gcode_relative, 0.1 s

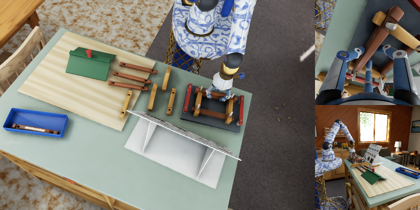R 449 78 61, -1 1 -100, 98 -19 -2, 37, tips 0 -16 148, 25 20 148, -25 20 148. Base. Camera 1100 -248 1022, -51 4 -86, -4 100 7

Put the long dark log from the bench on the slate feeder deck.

G91 G1 X2.1 Y-0.6 Z7.7 A0.0 B0.0 C0.0 S54.9
M100 (thumb) 0.0 -11.8 -2.0
M100 (index) 4.9 1.4 -1.2
M100 (middle) -4.9 0.3 -1.2
